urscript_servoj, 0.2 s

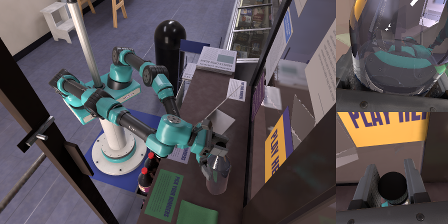R joints -9 70 24 -138 -27 -67, 981 0 1210, 81 55 -21, 56 -82 3, 34. L joints -15 73 44 -18 -25 -7, 1001 -4 1060, 92 -37 9, -37 -93 -7, 79. Camera 1132 -396 1801, -49 46 -74, 67 74 1
servoj([-0.1597, 1.2135, 0.4188, -2.4036, -0.4693, -1.1655]) # right
rq_move(162) # right
servoj([-0.2618, 1.2776, 0.7631, -0.3082, -0.4406, -0.1248]) # left
rq_move(40) # left

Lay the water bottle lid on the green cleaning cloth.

servoj([-0.1611, 1.1988, 0.4402, -2.3943, -0.4604, -1.1760]) # right
rq_move(254) # right
servoj([-0.2598, 1.2782, 0.7642, -0.3103, -0.4488, -0.1121]) # left
rq_move(66) # left
